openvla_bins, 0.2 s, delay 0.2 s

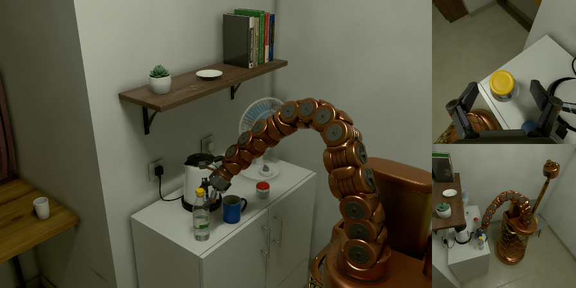R -59 216 1610, -64 75 18, -23 -41 88, 96. Camera 1042, -2 -91 -42

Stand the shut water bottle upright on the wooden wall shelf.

128 136 132 121 117 151 255
